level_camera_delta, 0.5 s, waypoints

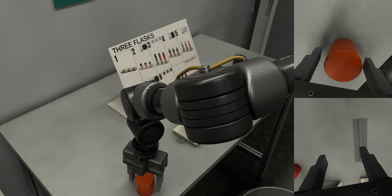R 510 416 1252, 0 100 0, 79 0 -61, 56. L -4 653 506, 0 100 -1, 90 0 -43, 72. Base. Camera 687, 0 58 81, 100 0 0

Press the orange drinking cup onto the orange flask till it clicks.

R500500500 L500502500501500500469 B500500500
